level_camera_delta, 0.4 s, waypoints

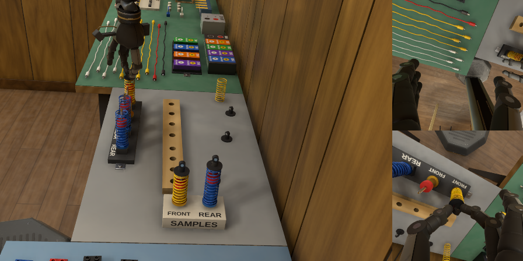R -146 501 1029, -2 100 4, -56 -4 83, 12, tips 0 -17 145, 23 78 145, 0 12 146, -23 78 145. L -217 372 1265, 0 100 0, 27 0 -96, 126, tips 0 76 145, 23 -74 147, 0 -74 147, -23 -74 147. Base. Camera 1451, 5 55 83, 100 -8 0

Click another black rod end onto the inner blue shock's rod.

R500495500500500500522t500490500i500515492m500513500r500516490 L500500500500500500500 B500500500
